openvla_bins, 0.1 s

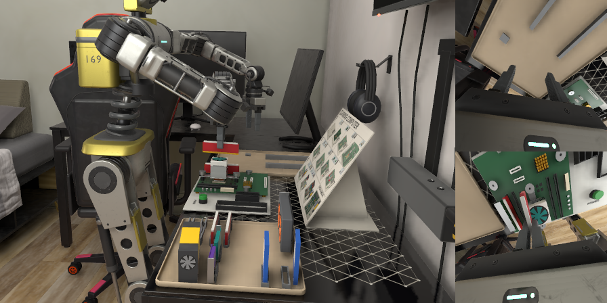R -23 -24 1401, -2 97 24, -21 23 -95, 5. L 100 -100 1683, -2 97 25, 40 24 -88, 62. Base. Camera 1228, 2 -97 -25

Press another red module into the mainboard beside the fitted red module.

128 136 136 128 122 127 1 128 128 128 128 128 128 144 128 128 128
